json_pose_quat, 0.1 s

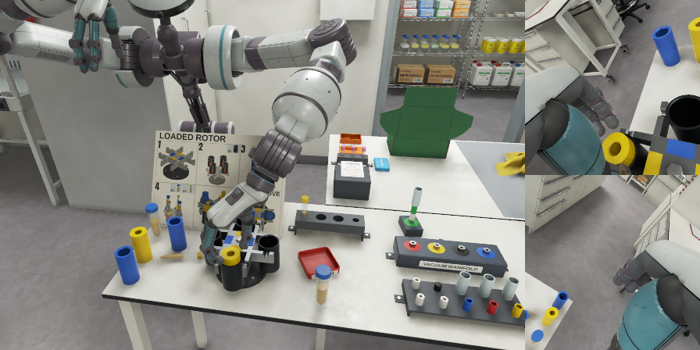R 601 24 518, 0 0 -100, 100 0 0, 119, tips 21 -14 152, 30 130 154, 6 130 155. L 829 364 136, 2 -1 -100, -64 77 -2, 50, tips 21 -23 153, 30 -93 155, 5 -94 155. Base. Camera 1454 551 698, -86 -14 -50, -15 99 -3
{"right": {"position": [0.601, 0.024, 0.518], "rotation": [0.001, -0.707, -0.707, 0.001], "gripper": 0.119, "thumb": [0.021, -0.014, 0.152], "index": [0.030, 0.130, 0.154], "middle": [0.006, 0.130, 0.155]}, "left": {"position": [0.829, 0.364, 0.136], "rotation": [0.005, -0.342, 0.940, -0.009], "gripper": 0.050, "thumb": [0.021, -0.023, 0.153], "index": [0.030, -0.093, 0.155], "middle": [0.005, -0.094, 0.155]}, "base": [0.000, 0.000, 0.000]}

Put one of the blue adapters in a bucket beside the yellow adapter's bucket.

{"right": {"position": [0.601, 0.023, 0.518]}, "left": {"position": [0.813, 0.341, 0.160], "rotation": [0.004, -0.326, 0.945, -0.009], "gripper": 0.054, "thumb": [0.021, -0.021, 0.153], "index": [0.030, -0.095, 0.155], "middle": [0.005, -0.095, 0.155]}}
